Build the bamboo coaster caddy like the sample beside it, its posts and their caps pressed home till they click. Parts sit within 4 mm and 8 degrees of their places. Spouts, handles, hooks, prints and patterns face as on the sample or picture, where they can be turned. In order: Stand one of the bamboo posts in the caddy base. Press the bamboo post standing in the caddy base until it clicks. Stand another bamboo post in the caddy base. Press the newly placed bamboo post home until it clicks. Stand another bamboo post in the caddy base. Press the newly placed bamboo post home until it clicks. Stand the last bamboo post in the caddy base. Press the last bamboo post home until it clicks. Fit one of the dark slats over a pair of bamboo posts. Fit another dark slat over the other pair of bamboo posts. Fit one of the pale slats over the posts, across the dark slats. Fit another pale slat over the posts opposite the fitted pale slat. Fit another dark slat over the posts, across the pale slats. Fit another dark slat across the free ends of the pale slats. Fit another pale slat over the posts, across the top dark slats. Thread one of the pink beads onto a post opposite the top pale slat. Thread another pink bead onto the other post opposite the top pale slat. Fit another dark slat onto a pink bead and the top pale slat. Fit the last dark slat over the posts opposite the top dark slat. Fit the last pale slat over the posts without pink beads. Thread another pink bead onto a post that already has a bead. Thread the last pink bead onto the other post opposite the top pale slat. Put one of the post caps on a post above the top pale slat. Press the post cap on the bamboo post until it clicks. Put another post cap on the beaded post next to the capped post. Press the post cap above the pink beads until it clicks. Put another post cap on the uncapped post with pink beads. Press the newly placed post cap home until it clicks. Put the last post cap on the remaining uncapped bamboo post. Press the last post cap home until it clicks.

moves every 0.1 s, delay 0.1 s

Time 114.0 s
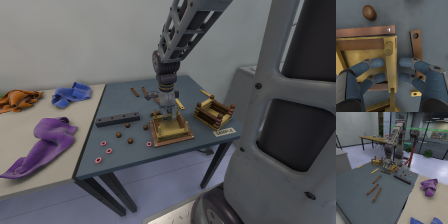C539 R496586347500600500477500597029t519477630i518522630m482522631r482478630e527468277 E480539

R500496500t500494500i500507500m500507500r500494500
R500489500t500495501r500494500
R500480501
R499467502500503500500
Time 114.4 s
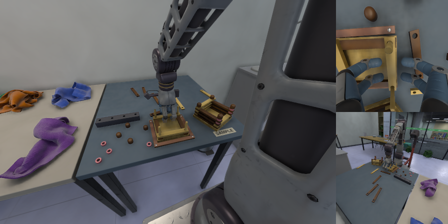C539 R496584347500600500477500597039t519472630i518527630m482527631r482473630e528468276 E480539

R495460506500507500500
R485469517500512500500
R476485530500516500500
R471500537500518500500
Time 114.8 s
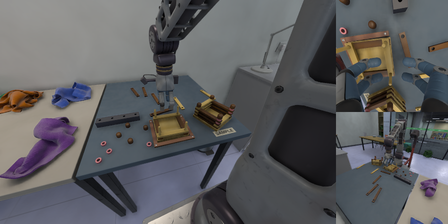C539 R491569353500600500491500600041t519472631i518529630m482529631r482472630e527468277 E480539

R469508538500519500500
R469511539500519500500
R469511539500519501500
R469511539501519501500
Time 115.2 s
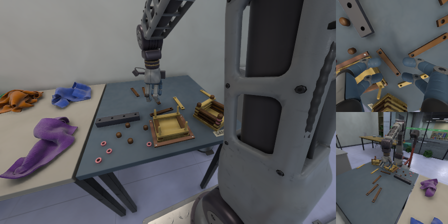C539 R480571367500600499516501599041t519472631i518529630m482529631r482472630e520473290 E480539

R469510538501519500500
R469510538501519500500
R469511539501518500500
R469511539500518500500
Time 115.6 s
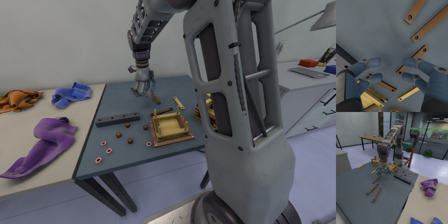C539 R466575384500600500543500590041t519472631i518529630m482529631r482472630e510482306 E480539

R469511538500519501500
R470510538501519501500
R470510539501518500500
R470511538501518500500
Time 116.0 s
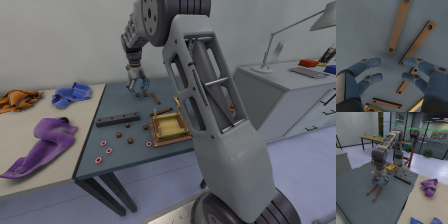C539 R453580401500600499567501574041t519472631i518529630m482529631r482472630e499496322 E480539

R471510536501517500500
R478507527500513501500
R486505518500508501500
R493501509501504500500
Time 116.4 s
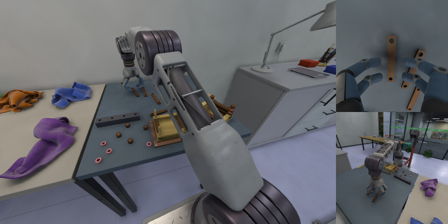C539 R441584415500600499583501556041t519472631i518529630m482529631r482472630e490517335 E480539

hold
hold
hold
hold
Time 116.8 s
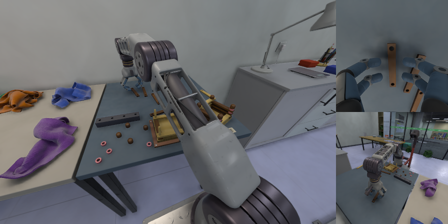C539 R439585418500600500585500553041t519472631i518529630m482529631r482472630e488521337 E480539

hold
hold
R500508500t500506500i500497500m500496500r500503500
R500515500t500508500i500495500m500495500r500505500
R500516500m500495500
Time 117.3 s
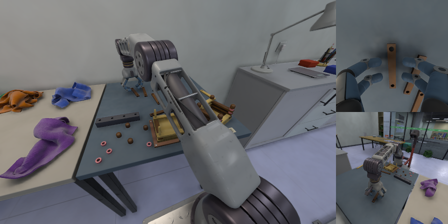C539 R439587418500600500585500553037t519474631i518528630m482527631r482473630e488521337 E480539

R500512500t500502499i500495500m500495500r500505500
R500508500i500495500m500495500r500505500
R500503500t499500500m500495500r500505500
Rt500501500i500495500m500495500r500505500
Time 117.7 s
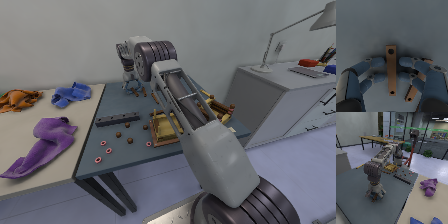C539 R439591418500600500585500553027t519479630i518522630m482521630r482479630e488521338 E480539

Rt500503500i500496500m500495500r500505500
Ri500496500m500495500r500505500
Rt500503500i500496500m500495500r500504500
Rt500503500i500496500m500501500r500499500
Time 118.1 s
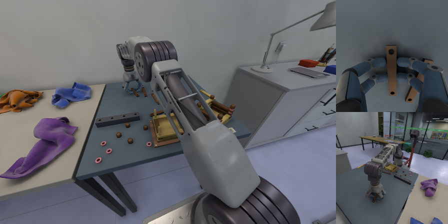C539 R439591418500600500585500553020t518481630i518517630m482516630r482483630e488521338 E480539

Rt500504500i500496500m500501500r500499500
Rt500499500i500500501m500499500r500501500
Rt500501499i500497498m500494498r500505498
R500500500t500503498i500493496m500490496r500509496
R501494500500501500500t500506497i500490495m500489495r500511495
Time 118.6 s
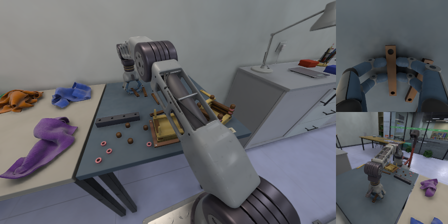C539 R439591418500600500585500553017t518482630i518515630m482516630r482483630e488521338 E480539

R502486497t500506497
R507479485500502501500i500492496
R513477472500504500500
R518479462500504500500
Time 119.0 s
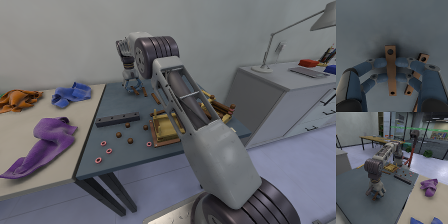C539 R440586415500600500586500552014t518483629i518514629m482514630r482484630e490516335 E480539

R521487456500504500500
R522489454500505500500
R522490454499505500500
R522490454499504500500
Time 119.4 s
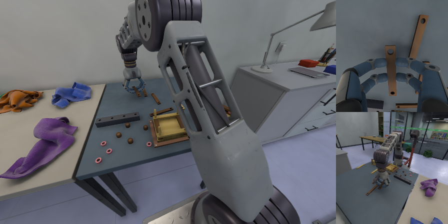C539 R450579395499600500589500545014t518484629i518514629m482514630r482484630e501490315 E480539

R522490454499504499500
R522490454499505499500
R522490455500505500500
R522489454500504500500
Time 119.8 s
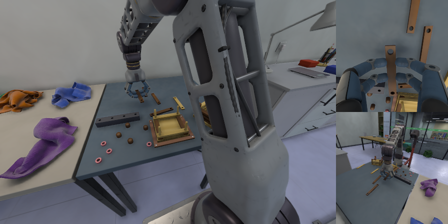C539 R460574375500600500592500538014t518484629i518514629m482514630r482484630e510478298 E480539

R522490454499504500500
R522490455499505500500
R522490455499505499500
R521490455499504499500
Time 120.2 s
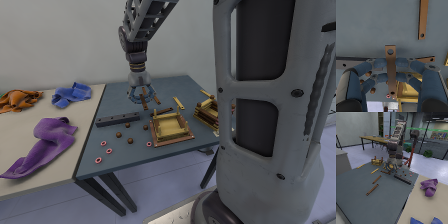C539 R468571357499600500594501533014t518484629i518514629m482514630r482484630e518471285 E480539

R521490455499504500500
R519492460500504500500
R516496467500504500500
R509504480
